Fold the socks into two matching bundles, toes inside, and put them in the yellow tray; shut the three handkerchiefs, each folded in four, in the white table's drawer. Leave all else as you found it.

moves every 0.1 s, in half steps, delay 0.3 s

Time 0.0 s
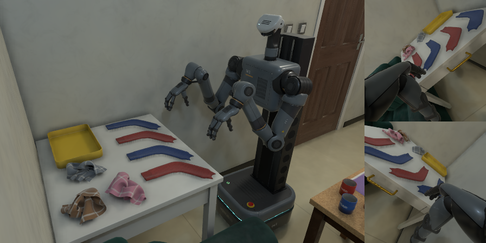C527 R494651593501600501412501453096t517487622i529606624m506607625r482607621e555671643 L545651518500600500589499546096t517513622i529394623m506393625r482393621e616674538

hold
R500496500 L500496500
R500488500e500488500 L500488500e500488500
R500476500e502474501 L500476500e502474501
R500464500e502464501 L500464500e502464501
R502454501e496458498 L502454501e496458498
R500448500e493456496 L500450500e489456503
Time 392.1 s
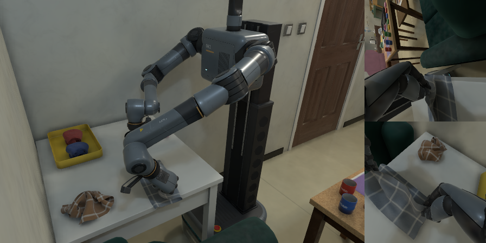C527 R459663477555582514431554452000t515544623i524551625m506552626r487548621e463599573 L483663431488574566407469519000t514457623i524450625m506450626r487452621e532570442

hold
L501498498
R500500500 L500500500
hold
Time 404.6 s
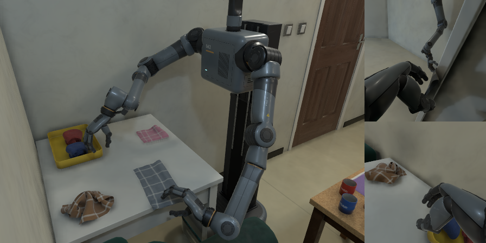C527 R414649484505600492417500445042t517518623i526576625m506576625r485576621e455593589 L489675429412542523528584453051t517487623i527420624m506419625r484419621e571622461

hold
hold
hold
L501498498t500494500i500505500m500505500r500505500
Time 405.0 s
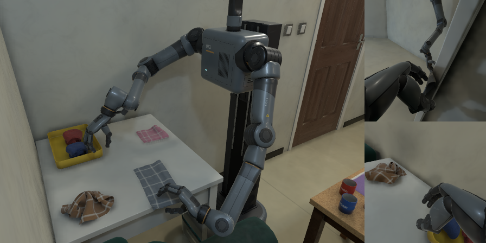C527 R414649484505600492417500445042t517518623i526576625m506576625r485576621e455593589 L486675432412542523528584453051t517487623i527420624m506419625r484419621e571623462

L502496497
L502496497m500505500
L502496497t500496500i500505500m500505500r500505500
L502496497t500497500m500505500r500505500
L502496497t500497500i500504500m500505500r500505500
L502496497t500497500i500504500m500505500r500505500
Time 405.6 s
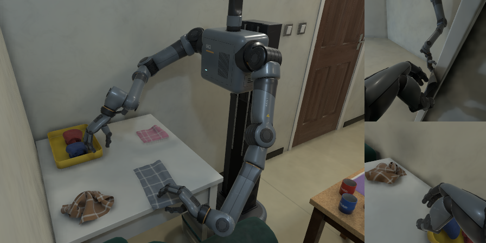C527 R414649484505600492417500445042t517518623i526576625m506576625r485576621e455593589 L487674431412542523528584453042t517482623i526424625m506424625r485423621e572622462

L502496497t500497500i500504500m500505500r500505500
L502496497t500497500i500504500m500505500r500505500
L502496497t500496500i500504500m500505500r500505500
L502496497t500496500i500504500m500505500r500505500
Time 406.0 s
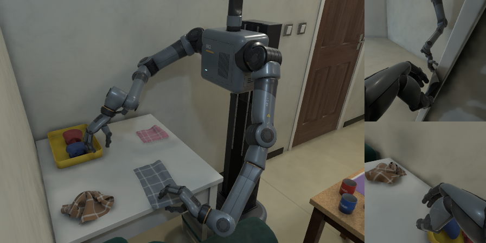C527 R414649484505600492417500445042t517518623i526576625m506576625r485576621e455593589 L487673430412542523528584453032t517479623i526429625m506430625r485430621e573622462

L502496497t500496500i500504500m500505500r500505500
L502496497t500496500i500504500m500505500r500505500
L502496497t500496500i500504500m500505500r500505500
L502496497t500496500i500505500m500505500r500505500
